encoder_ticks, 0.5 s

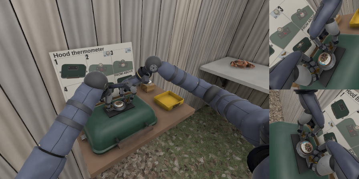R joints 67 46 -49 100 72 -77 8, 590 -190 100, 3 2 -100, 80 60 3, 6, tips 16 36 124, 24 58 125, 6 56 125, -10 41 59, -21 40 53. L joints 73 5 -57 82 48 -82 27, 602 -86 101, 3 -3 -100, -81 58 -4, 6, tips 15 -35 125, 23 -55 125, 6 -57 126, -10 -41 58, -21 -40 53. Torso joints 622. Camera 181 141 486, 62 -58 -53, -67 -74 2
2812,2572,1493,3182,2863,1169,2135,6,16,36,124,24,58,125,6,56,125,-10,41,59,-21,40,53,2882,2109,1402,2981,2593,1110,2357,6,15,-35,125,23,-55,125,6,-57,126,-10,-41,58,-21,-40,53,622

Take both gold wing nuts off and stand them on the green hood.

2814,2571,1493,3183,2863,1166,2137,0,16,43,122,23,54,124,6,53,124,-11,42,57,-21,40,53,2883,2110,1403,2982,2594,1108,2356,0,16,-42,122,23,-53,124,6,-52,124,-11,-42,57,-22,-42,51,622
